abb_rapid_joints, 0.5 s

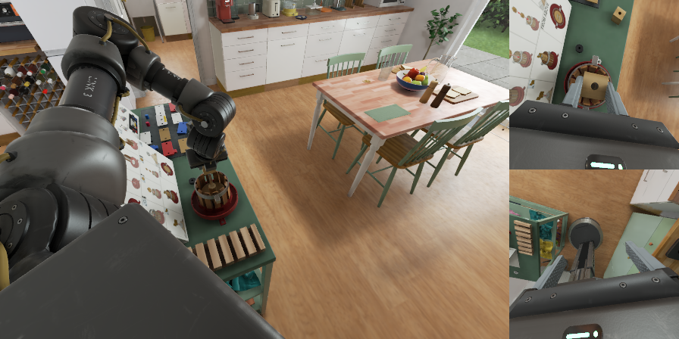R joints 135 38 -84 140 -81 48 -162, 322 -216 494, 0 0 -100, 0 -100 0, 110. L joints 113 55 -138 129 -80 -30 44, 420 492 221, 24 44 -87, 87 -50 0, 40. Torso joints 921. Base. Head 38 46. Camera 113 49 738, 54 43 -72, 62 -78 0
T_ROB_R: MoveAbsJ [135.3,37.7,-84.3,139.7,-80.9,48.3,-161.8], vmax, fine, tool0;
T_ROB_R: g_MoveTo 110.0;
T_ROB_L: MoveAbsJ [112.6,54.7,-138.2,129.2,-79.7,-30.3,44.1], vmax, fine, tool0;
T_ROB_L: g_MoveTo 39.7;
Set_torso [921.3];
Set_base [0.0,0.0,0.0];
Set_head [38.4,46.4];

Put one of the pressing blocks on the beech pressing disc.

T_ROB_R: MoveAbsJ [134.9,36.8,-84.7,138.7,-81.2,47.8,-162.3], vmax, fine, tool0;
T_ROB_L: MoveAbsJ [106.5,53.8,-138.2,126.0,-76.8,-35.2,43.4], vmax, fine, tool0;
T_ROB_L: g_MoveTo 29.8;
